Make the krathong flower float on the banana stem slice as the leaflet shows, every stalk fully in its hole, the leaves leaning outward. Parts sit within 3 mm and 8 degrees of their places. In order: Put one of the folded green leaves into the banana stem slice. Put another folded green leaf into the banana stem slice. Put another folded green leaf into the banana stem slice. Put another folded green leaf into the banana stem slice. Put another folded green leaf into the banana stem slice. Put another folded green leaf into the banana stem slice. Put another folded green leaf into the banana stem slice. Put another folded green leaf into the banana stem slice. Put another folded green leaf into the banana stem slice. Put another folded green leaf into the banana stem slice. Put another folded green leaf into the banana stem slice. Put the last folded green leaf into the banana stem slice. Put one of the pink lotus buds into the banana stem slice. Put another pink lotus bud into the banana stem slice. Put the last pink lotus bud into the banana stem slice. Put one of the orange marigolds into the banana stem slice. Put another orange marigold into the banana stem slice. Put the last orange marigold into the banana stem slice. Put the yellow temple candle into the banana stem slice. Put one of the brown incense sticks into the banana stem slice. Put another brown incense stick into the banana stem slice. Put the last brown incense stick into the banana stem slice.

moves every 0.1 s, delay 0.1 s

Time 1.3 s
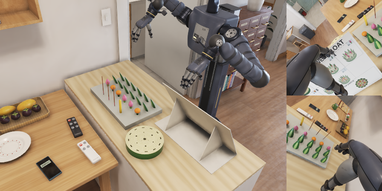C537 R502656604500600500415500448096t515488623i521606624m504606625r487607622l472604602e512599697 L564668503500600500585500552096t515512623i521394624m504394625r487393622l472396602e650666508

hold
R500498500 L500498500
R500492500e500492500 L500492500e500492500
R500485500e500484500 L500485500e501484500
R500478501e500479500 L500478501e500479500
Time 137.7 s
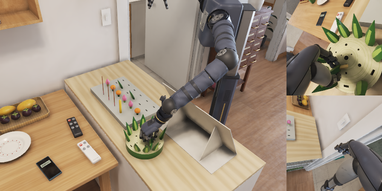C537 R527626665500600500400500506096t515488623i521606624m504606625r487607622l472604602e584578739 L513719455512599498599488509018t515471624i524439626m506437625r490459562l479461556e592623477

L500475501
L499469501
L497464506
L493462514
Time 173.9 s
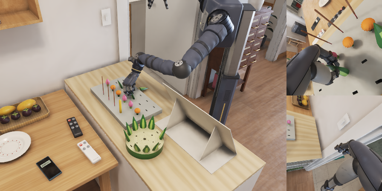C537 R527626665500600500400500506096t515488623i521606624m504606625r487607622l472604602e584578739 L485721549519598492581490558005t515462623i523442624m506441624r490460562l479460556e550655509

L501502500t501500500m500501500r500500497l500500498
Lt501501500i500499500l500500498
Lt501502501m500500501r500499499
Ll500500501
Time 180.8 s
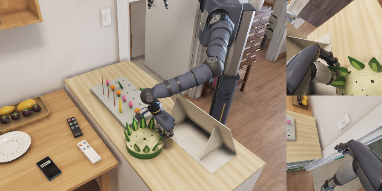C537 R527626665500600500400500506096t515488623i521606624m504606625r487607622l472604602e584577739 L527711452498598519417487555006t516464624i524443625m507442625r490459561l478460555e579636482

L497503499499501501500
L498504499
L500503500
hold
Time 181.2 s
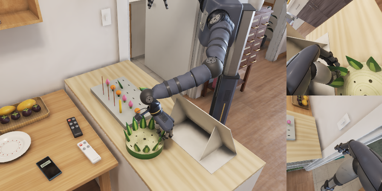C537 R527626665500600500400500506096t515488623i521606624m504606625r487607622l472604602e584577739 L526713452497598518418487555006t516464624i524443625m506442625r490459561l478460555e579637483

L500502501
L501503501
L501503500
L501503500
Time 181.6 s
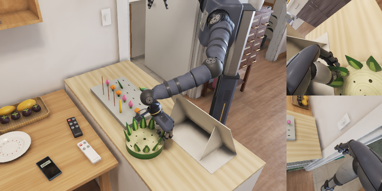C537 R527626665500600500400500506096t515488623i521606624m504606625r487607622l472604602e584577739 L526714452497598518418487555006t516464624i524443625m507442625r490459561l478460555e579637483

L500504500
hold
hold
hold
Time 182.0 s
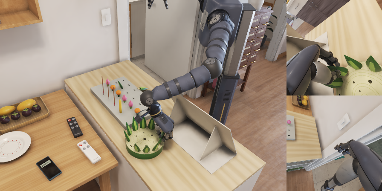C537 R527626665500600500400500506096t515488623i521606624m504606625r487607622l472604602e584577739 L526715452497598519418487555006t516464624i524443625m507442625r490459561l478460555e578638483

L500505500
L500509500
L500511500
L500509500
hold
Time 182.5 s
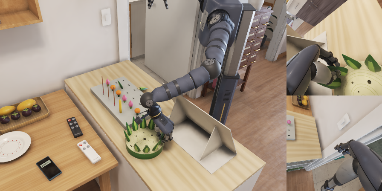C537 R527626665500600500400500506096t515488623i521606624m504606625r487607622l472604602e584577739 L526718452497598519418487555006t516464624i524443625m506442625r490459561l478460555e577640484

hold
L500500500
hold
Lt500499500
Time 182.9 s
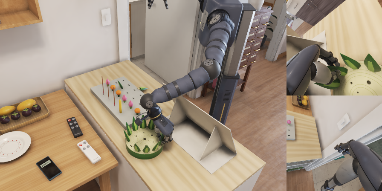C537 R527626665500600500400500506096t515488623i521606624m504606625r487607622l472604602e584577739 L526719452497598518418487555006t516464624i524443625m506442625r490459561l478460555e577640484

Li500501500
L500499500t500501500i500499500m500499500
L500498500t500502500i500497500m500497500
L501496500t500504500i500496500m500496500
L502492499t500505500i500494500m500495500
L504487499r500500502l500500502
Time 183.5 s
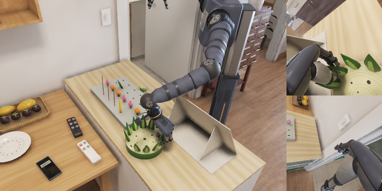C537 R527626665500600500400500506096t515488623i521606624m504606625r487607622l472604602e584577739 L527718452497598518418487555012t516467624i524440625m507439625r490459561l478460555e578639484

L505480498t499502500
L506475498t499501500m500499500r500500502
L504469503r500500502l500500502
L500466512501503500500t500501500r500500502
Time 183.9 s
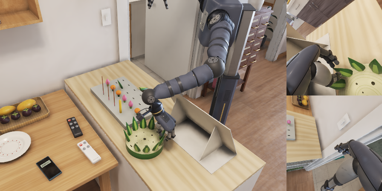C537 R527626665500600500400500506096t515488623i521606624m504606625r487607622l472604602e584577739 L529709451497598518418487555019t515470624i524436625m507436625r490459563l478460557e582633481

L488472530501509499500r500500502
L476483546500514499500r500500502
L468493555500521499500l501501501
L465499557500526499500
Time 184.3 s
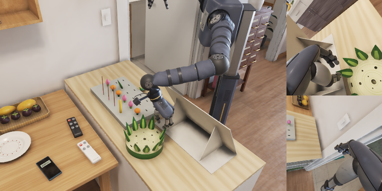C537 R527626665500600500400500506096t515488623i521606624m504606625r487607622l472604602e584577739 L522699465500598519427487567020t515471624i524436625m507436625r490459565l478460559e580633481

L464501558501529499500e475513512
L465501558501529500500
L465500558500529500500
L466501558500529500500
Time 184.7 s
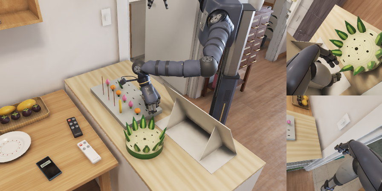C537 R527626665500600500400500506096t515488623i521606624m504606625r487607622l472604602e584577739 L507699490509598517461488591020t515471624i524436625m507436625r490459566l479461560e569639487

L465501558500529500500
L465501558500529499500
L465500559500529500500e467507527
L466500558500529500500
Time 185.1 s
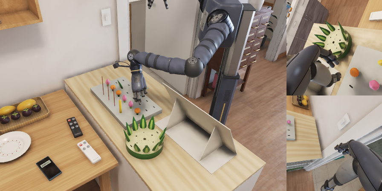C537 R527626665500600500400500506096t515488623i521606624m504606625r487607622l472604602e584577739 L493699515517598511504488599020t515471624i524436625m507436625r490459566l479461560e555644498

L467500558499529500500
L467501558499529500500
L466501558500529500500
L466501558500528500500e474498535
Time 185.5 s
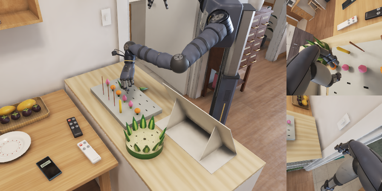C537 R527626665500600500400500506096t515488623i521606624m504606625r487607622l472604602e584577739 L478699539520598502545489589020t515471624i524436625m507436625r490459566l479461560e542646513

L468502557500527501500e476497536
L470504554500525501500e480498536
L475508548500519501500
L481513541500512501500
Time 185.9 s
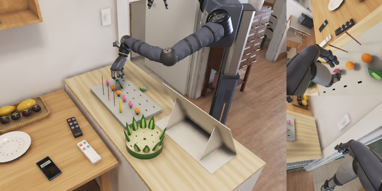C537 R527626665500600500400500506096t515488623i521606624m504606625r487607622l472604602e584577739 L464701563520598493575489565020t515471624i524436625m507436625r490459566l479461560e532645529

L491519530501506501500
L498522519501503500500
L501515508
L501506502
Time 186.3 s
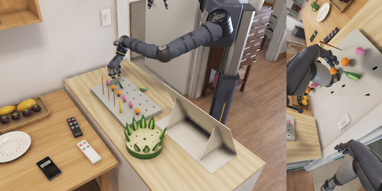C537 R527627665500600500400500506096t515488623i521606624m504606625r487607622l472604602e584577739 L461708575519598491581489558020t515471624i524436625m507436625r490459566l479461560e531648538

hold
hold
hold
Le503507501
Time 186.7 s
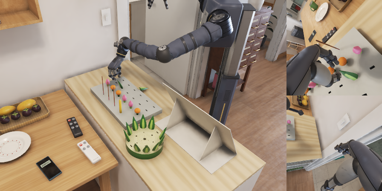C537 R527626665500600500400500506096t515488623i521606624m504606625r487607622l472604602e584577739 L461709575519598492581489558020t515471624i524436625m507436625r490459566l479461560e531648538

Le506516504
Le508521506
Le509521507
Le509520509
